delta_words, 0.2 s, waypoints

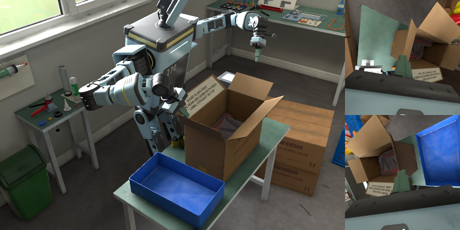R 31 836 1196, 48 85 20, -54 47 -69, 0. L 457 853 1744, -7 85 -52, -54 -47 -70, 0. Base. Camera 1293, -2 57 82, 100 3 0

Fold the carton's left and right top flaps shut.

R right 8 down 42 away 9 tipleft 1 L left 3 down 49 near 6 B500500500
